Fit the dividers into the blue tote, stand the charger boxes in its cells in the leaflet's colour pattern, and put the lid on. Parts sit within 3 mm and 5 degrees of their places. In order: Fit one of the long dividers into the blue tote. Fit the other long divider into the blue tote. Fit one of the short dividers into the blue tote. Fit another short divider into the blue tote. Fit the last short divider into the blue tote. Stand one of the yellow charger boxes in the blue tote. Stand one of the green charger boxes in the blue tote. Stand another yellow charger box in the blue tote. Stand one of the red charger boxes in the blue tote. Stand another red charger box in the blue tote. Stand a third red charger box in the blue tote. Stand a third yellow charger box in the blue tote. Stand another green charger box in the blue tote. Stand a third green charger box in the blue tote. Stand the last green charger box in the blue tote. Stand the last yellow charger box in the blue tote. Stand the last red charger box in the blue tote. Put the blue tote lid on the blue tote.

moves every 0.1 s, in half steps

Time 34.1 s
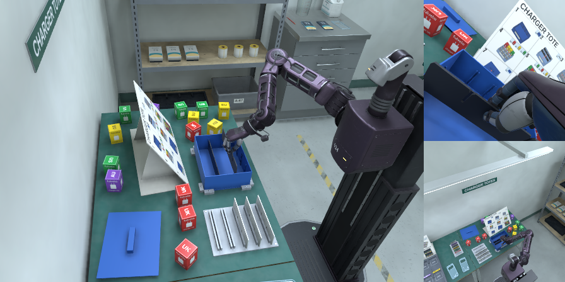C541 R530725495485599498402484487000t513533604i519542605m507543604r492536547l482535542e575656559

R501506498502500501500e499512504
R501502498
hold
hold
R501510498
R501522498e498522503
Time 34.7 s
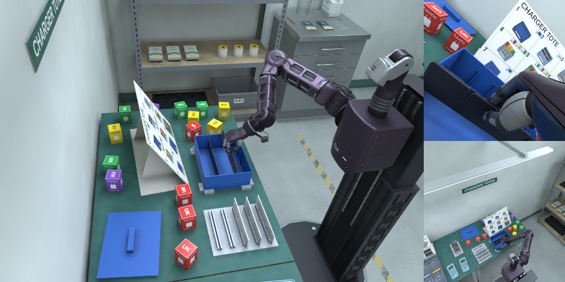C541 R530725495484599499402484487000t514533604i521542605m507543604r492536547l482535542e574657559

R501532498e496536502
R501534498e498540506
R501536498e500544507
R503534500
R503530500
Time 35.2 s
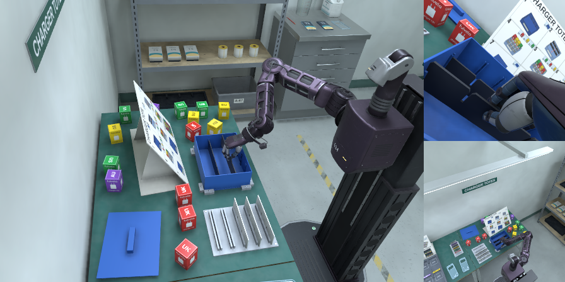C541 R530735495484599499402484487000t514533604i521542605m507543604r492536547l482535542e573667560

R501524498
R501516498
R501512498t506521490i495487494m497489494
R501508498t502508497i498496498m499497498
R501506498t500499500i500501500m501501500
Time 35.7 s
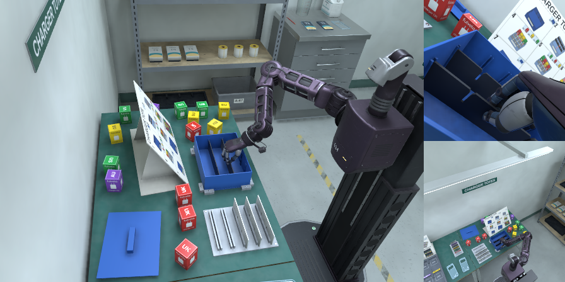C541 R530739495484599499402484487000t514533604i521542605m505544605r492536547l482535542e573669559

Rt500497500i501505501m503503500
Rt500495500i501507501m502505500
Rt500492500i500510499m501509499r500500503l500499503
Rt500495500i499507499m499507500r500499503
Rt499498500i498504499r500498506l501498505
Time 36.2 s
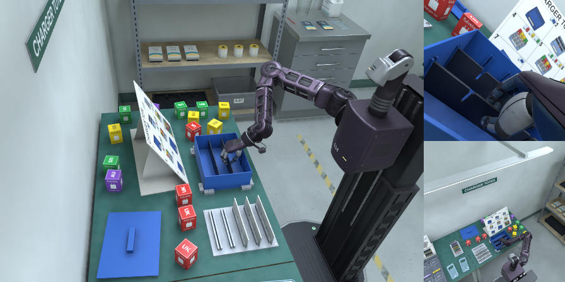C541 R530739495484599499402484487015t513525604i521552605m508553604r492536549l481534545e573670559

R501494498m498501501l500499502
R501484498i499500500r500500503
R501468498t500498500i500502500m499501500r500500502l500500501
R501448498t500498501
R506436485500496500500e507464505
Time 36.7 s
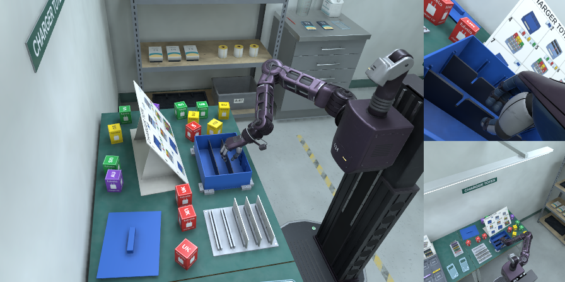C541 R530734495484599499402484487018t513524604i520555605m506554605r492534554l482533548e574667560

R515432462500492500500r500500501l501500501e494456488
R524446431501486498500l500500501
R531468409501484498500l500500501
R536488395500482497500l500500502
R538494392500482497500e450488415
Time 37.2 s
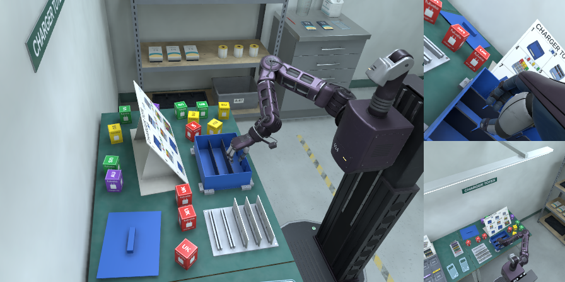C541 R536723479485599497404485476019t512523605i520555605m506555605r492534555l482533549e567660550

R541496391498484499500e453484400
R542496393500488500500e458466387
R545498392e467452371
R548500394501498498500e483440352
R551504398500504497500e499442347
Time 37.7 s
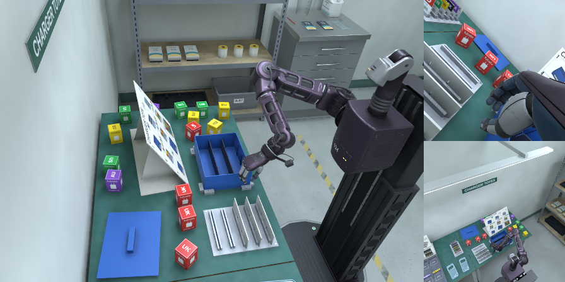C541 R546722452487599496406486468019t512523605i520555605m506555605r492534555l482533550e557651519

R552504400500510497500e513454344
R551504408500514497500e526462357
R547506418501514498500e526486381
R538510434500512500500e512522418
R529518449500510500500e500546446
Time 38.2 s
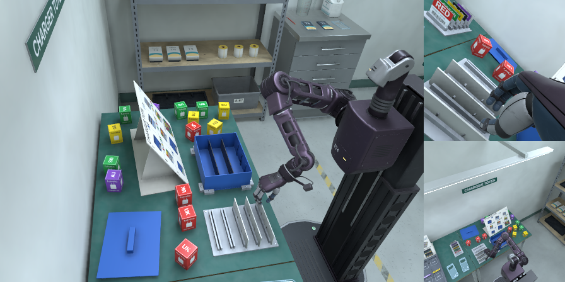C541 R557724430488599498403488478019t512523605i520555605m506555605r492534555l482533550e561645487

R518520468498506499500e499536467
R509520484
R503512495500500500500
R503506500
hold
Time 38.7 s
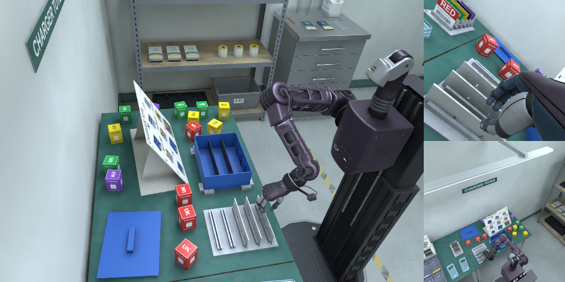C541 R559728426488599498403488481019t512523605i520555605m506555605r492534555l482533550e561651483

hold
hold
R500506500
R500516500
R502530501
R502536501
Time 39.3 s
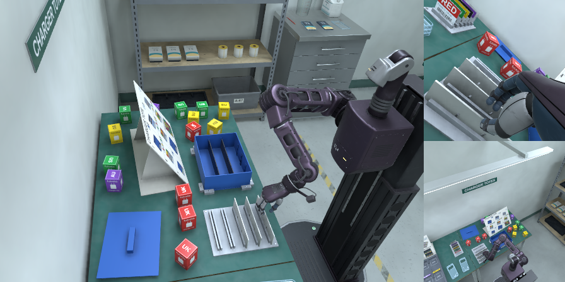C541 R559731426488599498403488481019t512523605i520555605m506555605r492534555l482533550e561653482

R500536500
R500532500t500506499i500496500m500496500
R503524500
R503516500t500506500i500495500m500496500
Rt500504500i500495500m500495500
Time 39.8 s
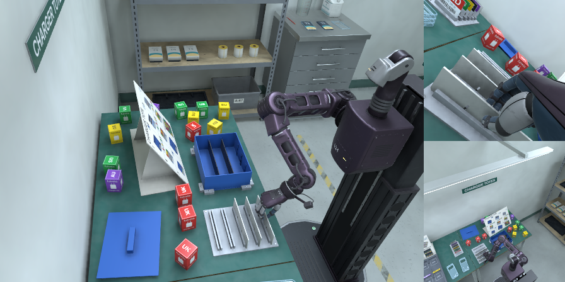C541 R559738426488599498403488481011t512528604i520552605m506551605r492534555l482533550e560659481

Rt500503500i500495500
Rt500504500i500495500m500495500
Rt500504500i500495500m500495500
Rt500504500i500495500m500495500
Rt501505498i499497499m499498499
